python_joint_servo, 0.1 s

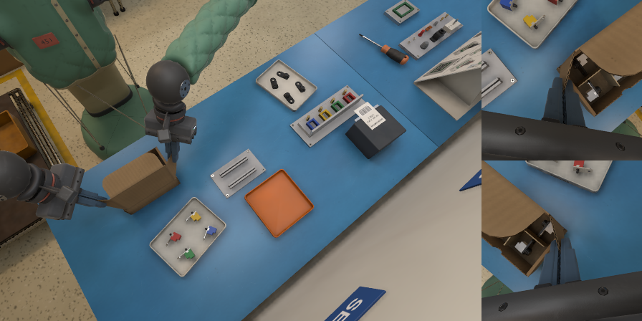R joints 110 48 -94 107 -79 70 11, 793 -139 1036, 29 34 -89, 76 -65 0, 1. L joints 111 41 -96 105 -79 68 14, 797 65 1034, 28 -34 -90, -77 -63 0, 1. Torso joints 481. Base. Camera 1102 27 1692, -27 24 -93, 61 79 3
right.servo_j([1.922, 0.831, -1.642, 1.862, -1.383, 1.223, 0.191])
right.gripper.move(0.001)
left.servo_j([1.942, 0.710, -1.673, 1.830, -1.385, 1.185, 0.250])
left.gripper.move(0.001)
torso.move(0.481)
base.move(0.000, 0.000, 0.000)

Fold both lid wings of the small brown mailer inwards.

right.servo_j([1.960, 0.817, -1.685, 1.889, -1.440, 1.225, 0.392])
right.gripper.move(0.000)
left.servo_j([1.976, 0.694, -1.709, 1.858, -1.449, 1.194, 0.464])
left.gripper.move(0.000)
